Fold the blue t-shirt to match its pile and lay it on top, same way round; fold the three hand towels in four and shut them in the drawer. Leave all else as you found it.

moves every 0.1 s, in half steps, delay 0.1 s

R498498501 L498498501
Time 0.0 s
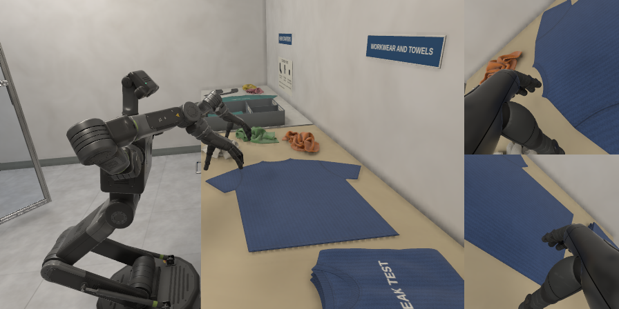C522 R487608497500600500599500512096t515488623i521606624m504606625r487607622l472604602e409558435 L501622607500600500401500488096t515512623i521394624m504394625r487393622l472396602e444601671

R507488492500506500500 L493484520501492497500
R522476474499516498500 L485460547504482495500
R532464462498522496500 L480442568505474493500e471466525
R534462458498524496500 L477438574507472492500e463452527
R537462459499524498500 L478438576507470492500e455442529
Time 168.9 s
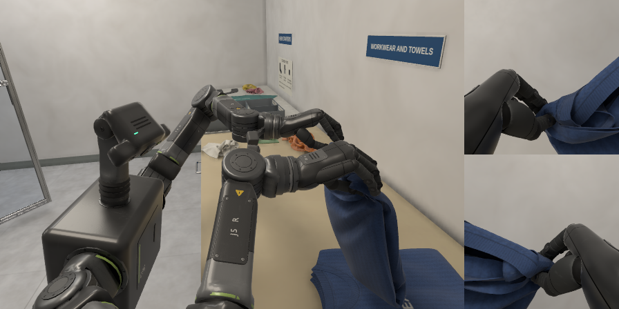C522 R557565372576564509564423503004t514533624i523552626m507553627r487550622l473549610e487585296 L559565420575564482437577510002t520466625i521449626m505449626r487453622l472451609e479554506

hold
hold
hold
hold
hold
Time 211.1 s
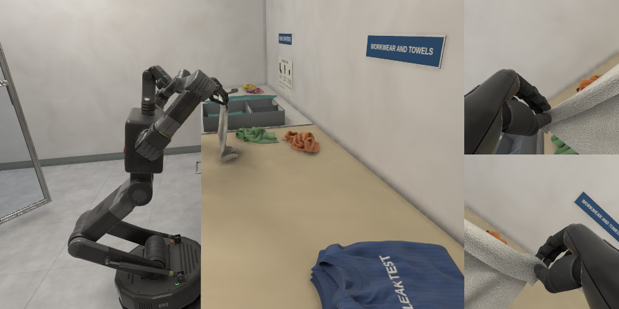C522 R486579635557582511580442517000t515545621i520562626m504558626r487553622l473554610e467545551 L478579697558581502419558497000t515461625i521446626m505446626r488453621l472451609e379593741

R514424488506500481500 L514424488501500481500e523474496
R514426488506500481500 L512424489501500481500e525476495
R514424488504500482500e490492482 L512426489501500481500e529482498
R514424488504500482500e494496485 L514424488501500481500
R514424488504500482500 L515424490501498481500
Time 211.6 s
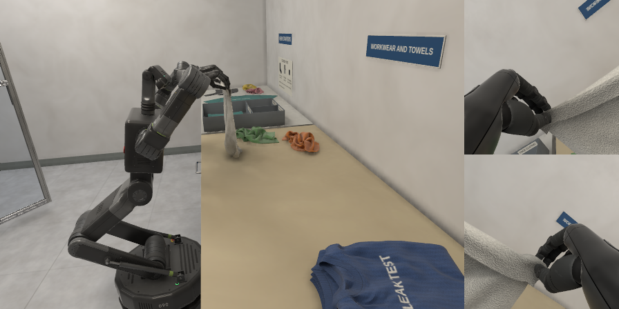C522 R490560632569571514570430515000t515545621i520562626m504559626r487553622l473554610e463542545 L483560694570571502429570498000t515461625i521446626m505446626r488453621l472451609e386586740

R513426486504500482500 L514424488501500481500
R513424486506500481500 L512424489501500481500
R511426487506500481500 L512424489501500481500
R512426489504500482500e483488486 L512424489501500481500
R514424488504500482500 L514424488501500481500
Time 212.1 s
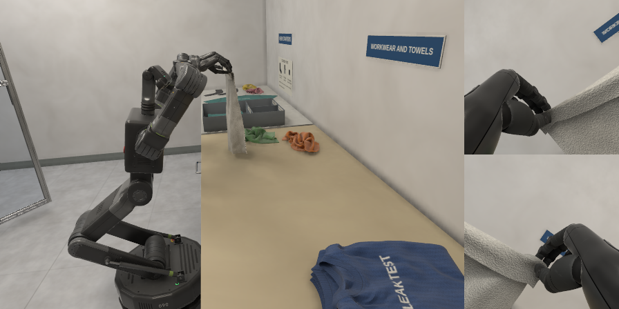C522 R494541630579559516558420513000t515545621i520562626m504559626r487553622l473554610e460540542 L487541692580560503440580498000t515461625i521446626m505446626r488453621l472451609e392579738

R513424486506500481500e501502493 L514424488501500481500
R511430487505500484500e511510499 L512430489499500482500
R509454491503500489500m501488495 L507454492499500487500
L502482495
hold
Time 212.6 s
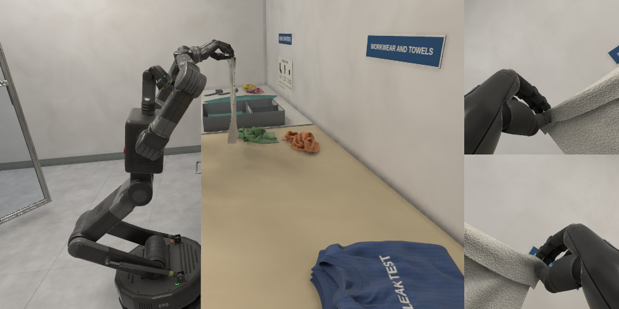C522 R497527628585550518549414511000t515546621i520562626m505559626r487553622l473554610e460541540 L490527690587550503450587498000t515461625i521446626m505446626r488453621l472451609e396574735

R496498497m500487494
hold
hold
hold
hold
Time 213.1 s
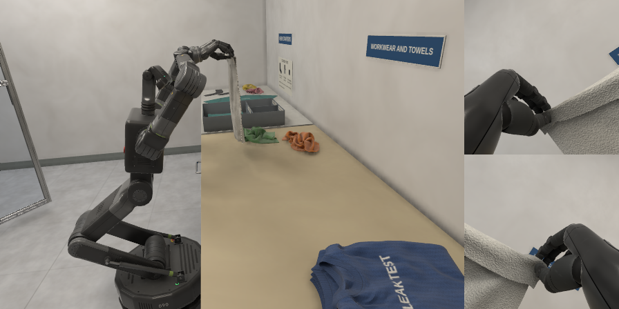C522 R497527628585550518549413510000t515546621i520562626m504559626r487553622l473554610e460541540 L490527690587550503450587498000t515461625i521446626m505446626r488453621l472451609e396574735

hold
R497498495
hold
hold
L499496498
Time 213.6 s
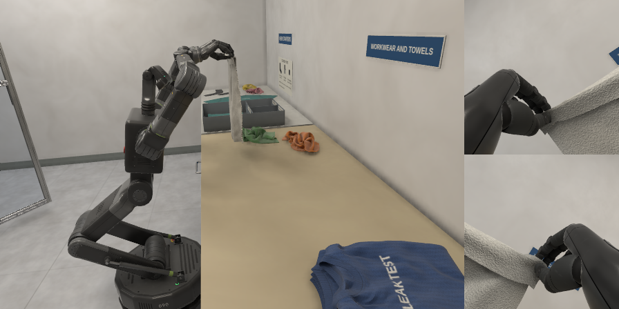C522 R497527628585550518549413511000t515546621i520562626m504559626r487553622l473554610e460541540 L490527690587550503450587498000t515461625i521446626m505446626r488453621l472451609e396574735

hold
hold
hold
hold
hold
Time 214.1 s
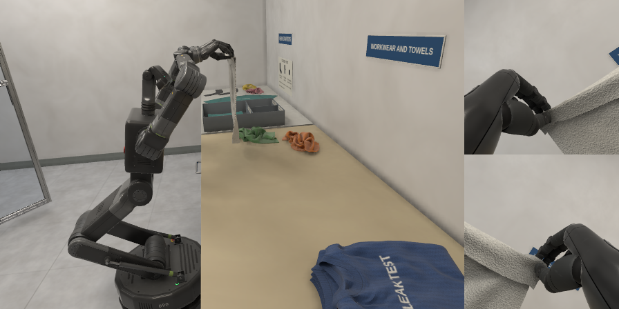C522 R497527628585550518549413511000t515546621i520562626m504559626r487553622l473554610e460541540 L490527690587550503450587498000t515461625i521446626m505446626r488453621l472451609e396574735

hold
hold
hold
hold
hold
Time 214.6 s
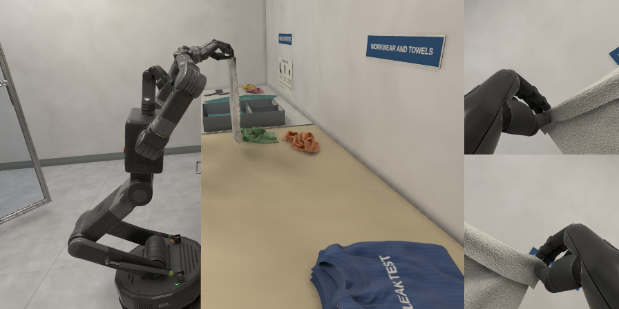C522 R497527628585550518549413511000t515546621i520562626m504559626r487553622l473554610e460541540 L490527690587550503450587498000t515461625i521446626m505446626r488453621l472451609e396574735

hold
hold
hold
hold
hold
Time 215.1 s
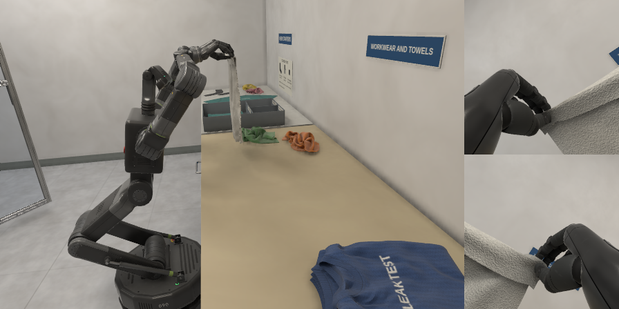C522 R497527628585550518549413511000t515546621i520562626m504559626r487553622l473554610e460541540 L490527690587550503450587498000t515461625i521446626m505446626r488453621l472451609e396574735

hold
hold
hold
hold
hold
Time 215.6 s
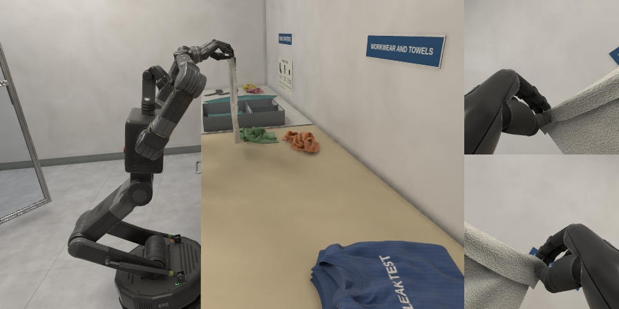C522 R497527628585550518549413511000t515546621i520562626m504559626r487553622l473554610e460541540 L490527690587550503450587498000t515461625i521446626m505446626r488453621l472451609e396574735

hold
hold
hold
hold
hold
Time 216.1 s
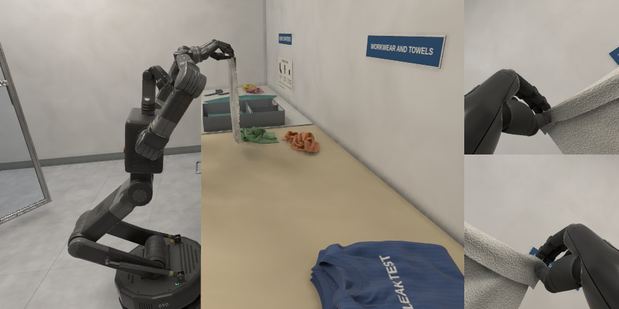C522 R497527628585550518549413511000t515546621i520562626m504559626r487553622l473554610e460541540 L490527690587550503450587498000t515461625i521446626m505446626r488453621l472451609e396574735

hold
hold
hold
hold
hold
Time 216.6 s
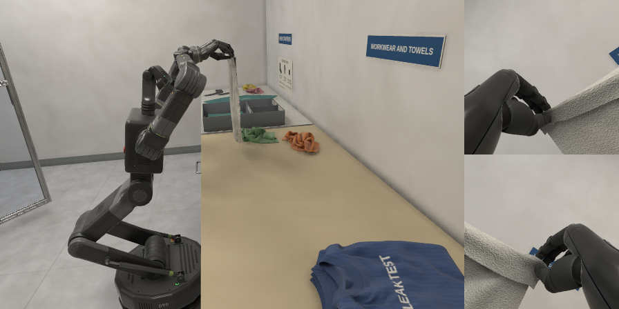C522 R497527628585550518549413511000t515546621i520562626m504559626r487553622l473554610e460541540 L490527690587550503450587498000t515461625i521446626m505446626r488453621l472451609e396574735

hold
hold
hold
hold
hold
hold
